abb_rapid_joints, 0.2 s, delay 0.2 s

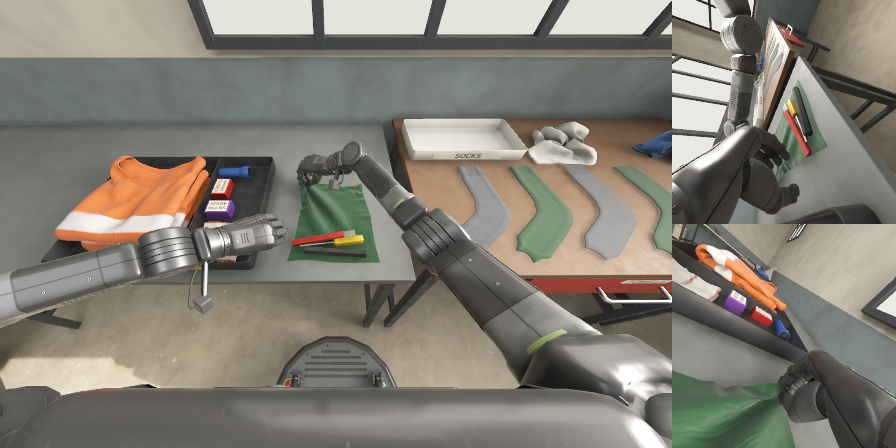R joints 60 -4 -42 37 79 -49 -59, 629 103 23, 13 32 -94, 36 87 34, 0, tips 12 47 121, 22 54 126, 2 54 124, -12 48 122, -28 51 109. L joints 50 73 -74 136 36 -32 -9, 383 169 80, 58 0 -81, -17 98 -12, 35, tips 15 -22 124, 21 -72 125, 4 -72 125, -12 -72 122, -28 -74 109. Torso joints 281. Base. Head 0 52. Camera 91 2 561, 57 0 -82, 0 -100 0
T_ROB_R: MoveAbsJ [60.4,-4.0,-42.1,37.3,78.7,-49.0,-58.8], vmax, fine, tool0;
T_ROB_R: g_MoveTo 0.0;
T_ROB_R: Set_thumb [12.4,47.2,121.0];
T_ROB_R: Set_index [21.6,54.4,125.5];
T_ROB_R: Set_middle [1.9,54.1,124.2];
T_ROB_R: Set_ring [-12.4,48.3,121.7];
T_ROB_R: Set_little [-28.0,50.5,109.4];
T_ROB_L: MoveAbsJ [50.3,73.0,-73.5,136.4,35.5,-31.6,-9.3], vmax, fine, tool0;
T_ROB_L: g_MoveTo 35.0;
T_ROB_L: Set_thumb [15.4,-21.8,124.3];
T_ROB_L: Set_index [21.1,-71.8,125.4];
T_ROB_L: Set_middle [3.7,-71.9,125.1];
T_ROB_L: Set_ring [-12.3,-71.6,121.5];
T_ROB_L: Set_little [-27.7,-74.2,109.3];
Set_torso [281.1];
Set_base [0.0,0.0,0.0];
Set_head [0.1,52.0];

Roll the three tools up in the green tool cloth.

T_ROB_R: MoveAbsJ [61.0,-4.5,-42.7,35.5,80.7,-48.8,-60.9], vmax, fine, tool0;
T_ROB_R: Set_thumb [21.5,80.9,98.9];
T_ROB_R: Set_index [19.4,28.9,112.3];
T_ROB_R: Set_middle [4.9,43.5,118.6];
T_ROB_R: Set_little [-27.9,50.5,109.4];
T_ROB_L: g_MoveTo 34.9;
T_ROB_L: Set_thumb [15.4,-22.0,124.3];
T_ROB_L: Set_index [21.3,-71.7,125.1];
T_ROB_L: Set_ring [-12.7,-71.5,121.8];
T_ROB_L: Set_little [-27.7,-74.3,109.3];
Set_base [-0.1,0.0,0.0];
